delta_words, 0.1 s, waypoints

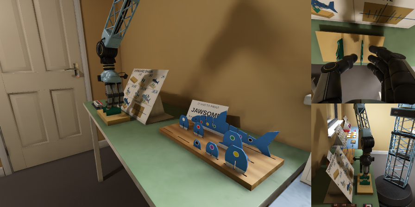R -238 203 816, 4 100 -6, 56 -7 -83, 29, tips 0 -28 176, 30 24 178, 0 24 178, -30 24 178. Camera 298, -1 25 97, 100 2 0

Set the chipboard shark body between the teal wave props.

R right 33 up 56 near 17 ccw 6 open 2t500500500i500502500m500502500r500502500
